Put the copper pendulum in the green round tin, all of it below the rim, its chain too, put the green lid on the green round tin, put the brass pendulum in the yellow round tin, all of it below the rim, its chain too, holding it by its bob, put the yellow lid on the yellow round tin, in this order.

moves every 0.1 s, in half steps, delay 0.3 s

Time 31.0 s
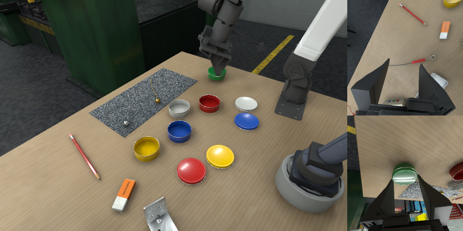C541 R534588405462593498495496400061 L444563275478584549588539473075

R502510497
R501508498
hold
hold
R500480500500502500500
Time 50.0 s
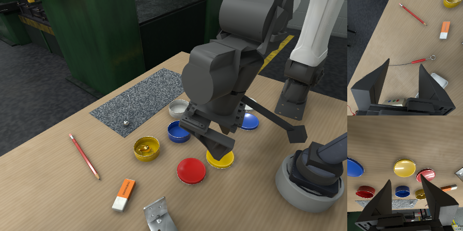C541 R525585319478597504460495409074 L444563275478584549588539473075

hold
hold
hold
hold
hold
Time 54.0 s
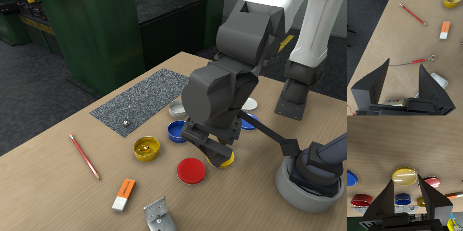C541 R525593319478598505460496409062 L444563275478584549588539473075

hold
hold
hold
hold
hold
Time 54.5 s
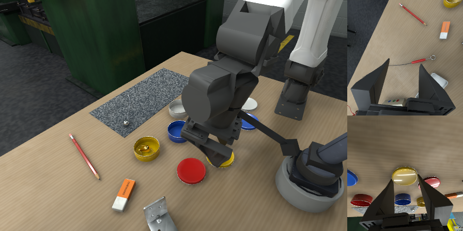C541 R525593319478598505460496409062 L444563275478584549588539473075

hold
hold
hold
hold
hold
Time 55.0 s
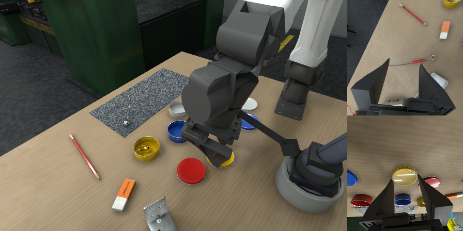C541 R525593319478598505460496409062 L444563275478584549588539473075

hold
hold
hold
hold
hold
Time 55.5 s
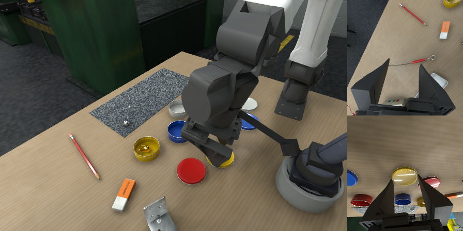C541 R525593319478598505460496409062 L444563275478584549588539473075

R497484501500498500500
R493460500497496501500
R485440498497488498500
R468428499496480495500
R436436501493472496500
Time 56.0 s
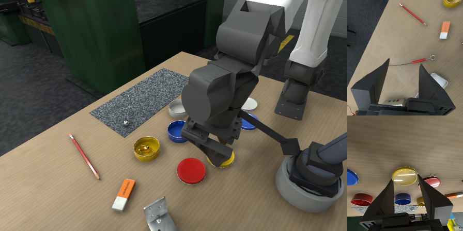C541 R525592320479598505460496408062 L444563275478584549588539473075

R412462505493466493500
R403490513496462488500
R401500516500460486500
R399502515498460487500
R399502515498460487500
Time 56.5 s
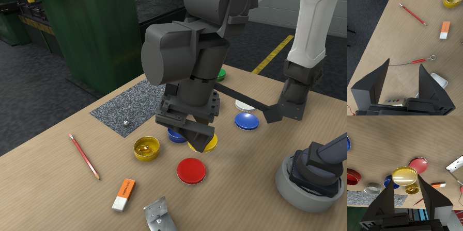C541 R511579320482598497480493402062 L444563275478584549588539473075

R407508518500462488500
R417518517501466487500
R449530513501474487500
R482538510503482488500
R505532510503490488500
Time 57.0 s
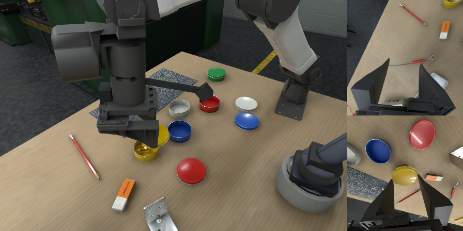C541 R485579324490599492513493401062 L444563275478584549588539473075

hold
hold
hold
R495496497498500503500
R495500497499500506500
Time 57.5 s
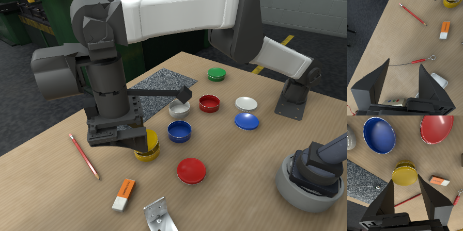C541 R481584325496600493523494403062 L444563275478584549588539473075

R497504501
R499498502500500504500
R498492499
R497486501
R502484501
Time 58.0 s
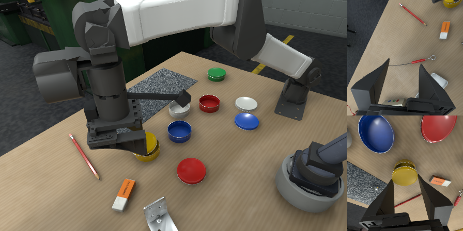C541 R480587325495600493523494403062 L444563275478584549588539473075

R506486501
R508490503
R509494501
R510500499
R513506501501500506500
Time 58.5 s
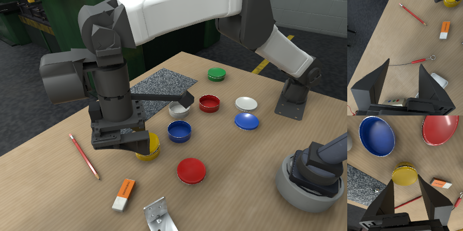C541 R482587325494600492523494403062 L444563275478584549588539473075

R523518505503500507500
R531530510504500505500
R540538515503500502500
R548550521507500497500
R569582533514500481500
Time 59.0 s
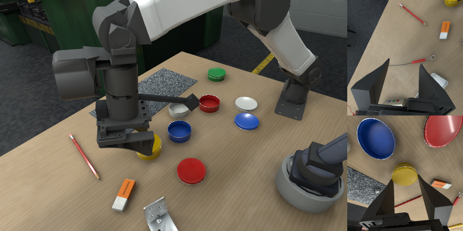C541 R483588325486599491524495403062 L444563275478584549588539473075

R588610545523502463500
R591614547525502456500
hold
R592612545
hold
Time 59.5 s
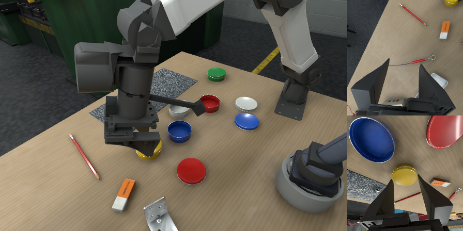C541 R483590326476596489524495403062 L444563275478584550588539473075

R586606544525500456500
R567584537519500465500
R545560526513500475500
R528536512507500485500
R511514505503500495500
R504504505502500497500
R499498509502502497500
R499484502499502497500
R492472497497502501500
R490476496
hold
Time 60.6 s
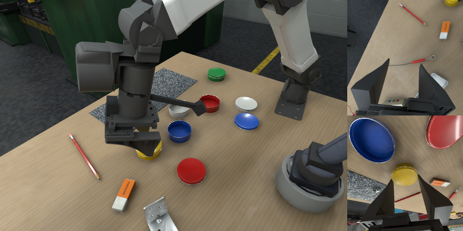C541 R483589326476596488524494403062 L444563275478584549588539473075

hold
R497494501
R497496501
R498504499
R500514500497500501500
R502522501
R505528503501498498500
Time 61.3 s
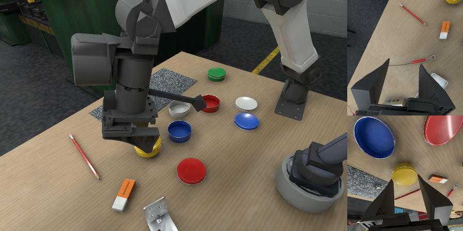C541 R483586326475596488524494403062 L444563275478584549588539473075

R503522502
R499520502500498500513
R499520502
hold
hold
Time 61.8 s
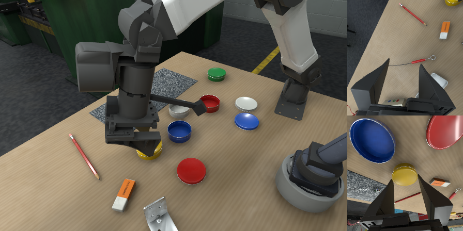C541 R483589326475596488524494403062 L444563275478584550588539473075

R499508502
R497482501499498502500
R494452501498500503500
R495422504
R500404507
R523404516497500505500
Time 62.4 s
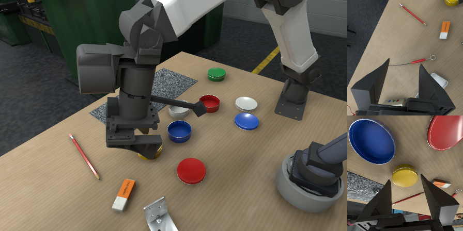C541 R483589326476596488524494403075 L444563275478584549588539473075

R546414528498500503500
R563426532
R573440531500498500500
R564456526
R547470519502500497500
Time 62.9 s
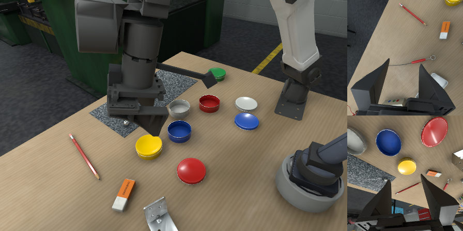C541 R488572329475596488524494403075 L444563275478584549588539473075

R529484511
R516490508
hold
hold
hold
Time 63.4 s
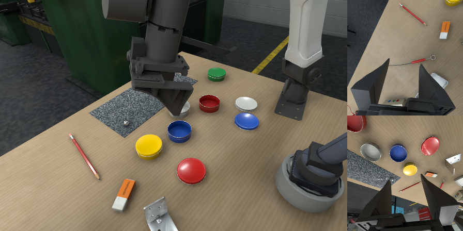C541 R498565333475596488524494403075 L444563275478584550588539473075

hold
hold
hold
hold
hold
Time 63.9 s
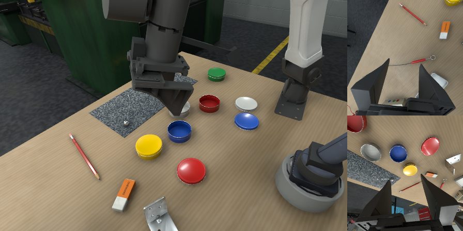C541 R498565333476596488524494403075 L444563275478584549588539473075

hold
hold
hold
hold
hold
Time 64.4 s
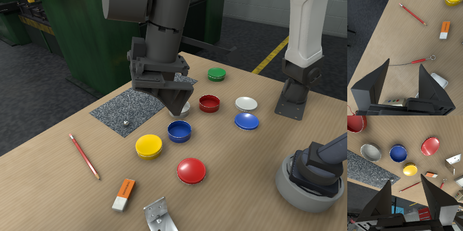C541 R498565333476596488524494403075 L444563275478584549588539473075

done
